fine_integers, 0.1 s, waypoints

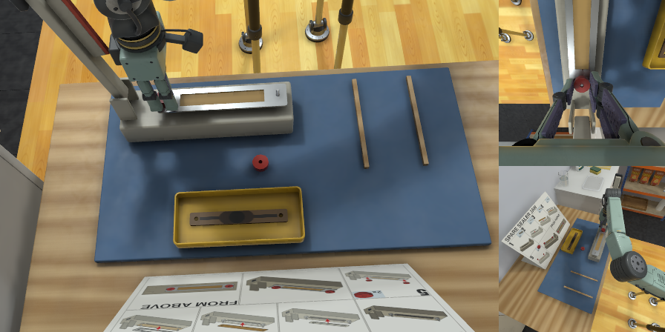R 647 -366 908, 0 0 -100, 99 -14 0, 26. Camera 1113 -260 1580, -42 2 -91, 16 98 -6
64720,-36649,90768,-23695,-20626,-60,2621

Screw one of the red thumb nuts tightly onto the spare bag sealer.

64728,-36649,90768,-28678,-12853,-60,2218
